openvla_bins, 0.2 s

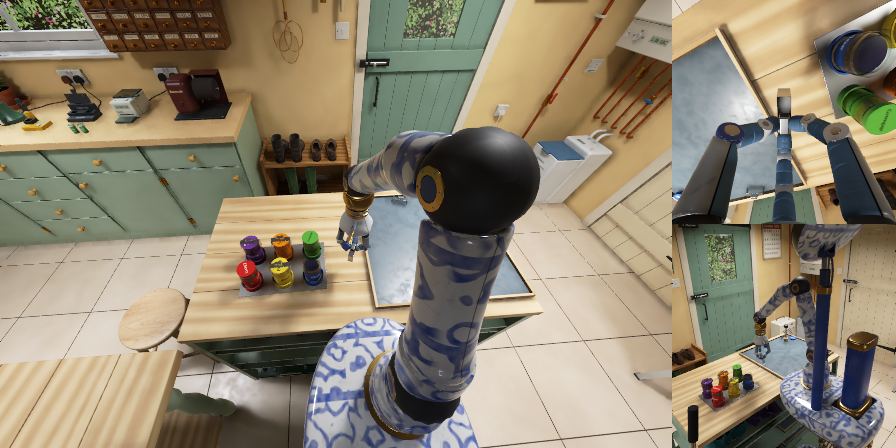R 55 63 724, 1 64 77, -66 -58 48, 10, tips 0 -13 146, 12 7 145, -10 7 145. Base. Head -4 50. Camera 743, 0 -64 -76

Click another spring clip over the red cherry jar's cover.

96 128 120 128 147 149 0 128 128 128 130 128 129 127 128 129 128 128 128 128 128
